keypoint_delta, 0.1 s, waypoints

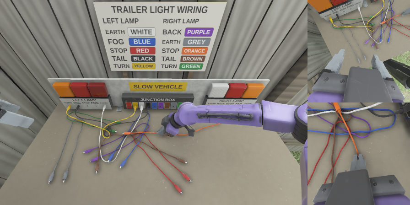R 35 595 360, -49 86 11, 22 0 98, 2. L -402 318 249, 20 93 32, 84 0 -55, 80. Base. Head 0 46. Camera 620, 0 72 69, 100 0 0

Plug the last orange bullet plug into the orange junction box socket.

R500479500501500504499500495 L500500500 B500500499 E499500
